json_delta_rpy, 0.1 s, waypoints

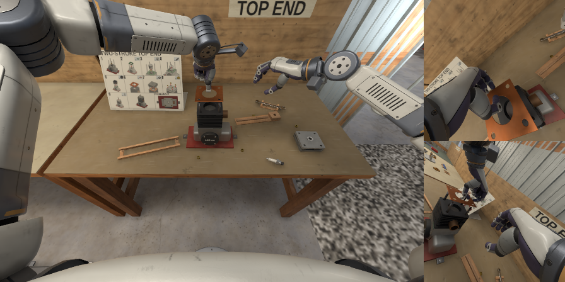R 638 -184 266, 33 38 -87, 56 66 50, 40, tips 15 19 124, 21 74 126, 4 74 125, -13 75 122, -28 76 109. L 660 12 239, -2 3 -100, -100 0 2, 7, tips 18 -30 107, 18 -61 108, 6 -43 70, -10 -41 62, -22 -39 56. Base. Head 0 50. Camera 127 0 566, 64 0 -77, 0 -100 0

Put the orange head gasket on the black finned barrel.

{"right": {"position": {"x": 0.8, "y": 0.7, "z": -0.7}, "rotation": {"roll": -0.5, "pitch": 0.5, "yaw": 0.6}, "thumb": {"thumb_x": 0.0, "thumb_y": -0.3, "thumb_z": 0.2}, "middle": {"middle_x": 0.0, "middle_y": 0.8, "middle_z": 0.2}, "ring": {"ring_x": 0.0, "ring_y": 0.5, "ring_z": 0.0}, "little": {"little_x": 0.1, "little_y": 0.2, "little_z": 0.0}}, "left": {"position": {"x": 0.0, "y": 0.0, "z": -8.0}, "rotation": {"roll": 0.4, "pitch": 0.1, "yaw": 0.3}, "grip": 0.00, "thumb": {"thumb_x": 0.1, "thumb_y": -2.6, "thumb_z": -2.4}, "index": {"index_x": 0.4, "index_y": 4.8, "index_z": -2.6}, "middle": {"middle_x": 0.0, "middle_y": 0.0, "middle_z": -0.1}, "ring": {"ring_x": -0.1, "ring_y": -0.1, "ring_z": 0.5}, "little": {"little_x": 0.3, "little_y": 0.0, "little_z": -0.1}}, "base": {"forward": 0.1, "left": 0.6, "turn_left": 0.0}, "head": {"pan": -1.0, "tilt": -0.1}}
